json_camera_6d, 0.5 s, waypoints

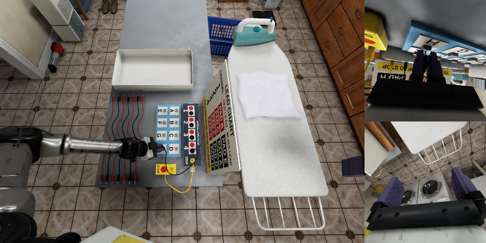R 417 117 355, 0 36 93, 96 28 -11, 94. L -113 132 807, 61 12 78, -26 -90 34, 11. Head 17 69. Camera 850, 0 -36 -93
{"right": {"position": [0.417, 0.117, 0.355], "rotation": [0.295, -0.891, 0.345, 0.955, 0.276, -0.106], "gripper": 0.094}, "left": {"position": [-0.113, 0.132, 0.807], "rotation": [-0.744, 0.418, 0.521, -0.265, -0.901, 0.344], "gripper": 0.011}, "head": [0.301, 1.201]}

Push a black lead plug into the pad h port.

{"right": {"position": [0.416, 0.117, 0.355], "rotation": [0.295, -0.891, 0.345, 0.956, 0.275, -0.106], "gripper": 0.094}, "left": {"position": [-0.113, 0.138, 0.823], "rotation": [-0.745, 0.417, 0.520, -0.265, -0.901, 0.343], "gripper": 0.000}, "head": [0.303, 1.201]}
